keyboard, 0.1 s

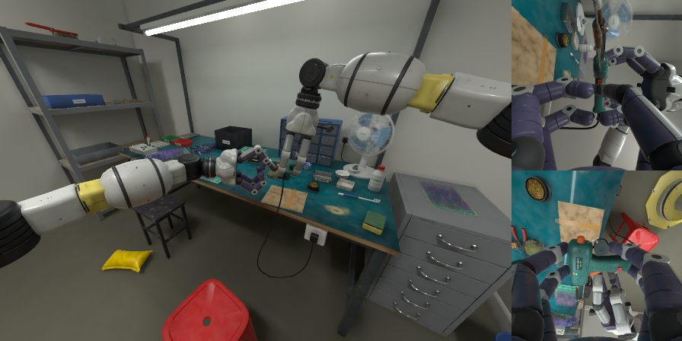R 142 301 651, -16 99 3, -23 0 -97, 80, tips 30 -70 234, 29 36 234, -29 85 234, -29 -76 234. L 72 319 661, 99 8 13, 8 -100 2, 0, tips 0 -2 234, 29 -18 173, -29 -18 173, -29 18 174. Camera 516, 0 45 89, 100 0 0

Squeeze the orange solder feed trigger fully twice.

R> x15 L> a7 w3 thumb 0 1 1
